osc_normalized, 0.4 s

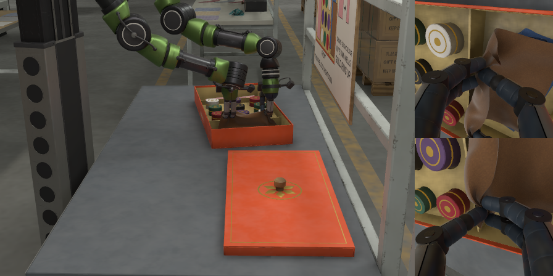R 465 163 888, -18 38 -91, 38 -82 -42, 0, tips 0 -5 142, 12 6 144, -12 7 144. L 593 215 887, -18 38 -91, 38 -82 -42, 0, tips 0 2 144, 12 -6 147, -12 -12 143. Base. Camera 1006 -1650 1480, -30 89 -34, 95 32 -2

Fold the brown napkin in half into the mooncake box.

[0.008, -0.010, -0.090, -0.022, -0.008, 0.000, 1.00, 0.000, 0.000, 0.000, 0.000, 0.000, 0.000, 0.000, 0.000, 0.000, -0.002, 0.000, -0.085, -0.030, -0.013, -0.004, 1.00, 0.000, 0.000, 0.000, 0.000, 0.000, 0.000, 0.000, 0.000, 0.000, 0.000, 0.000, 0.000]
